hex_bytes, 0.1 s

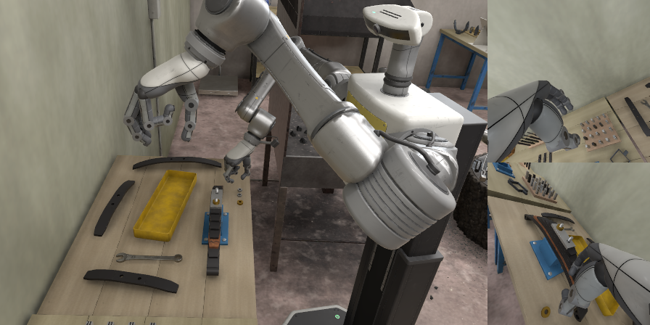R 16 810 1212, 0 100 0, -84 0 -54, 17, tips 16 27 122, 17 74 123, 7 47 80, -11 43 71. L -117 315 606, 0 100 0, 98 0 19, 49, tips 13 -18 134, 25 -83 135, 6 -83 135, -11 -44 71. Base. Camera 939, 3 52 86, 100 -5 0

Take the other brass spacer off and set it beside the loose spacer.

8728B6767800800800D6F8008008008008008008008008008008008007FC802800800800800868800800800800800800800800800800800800800800800
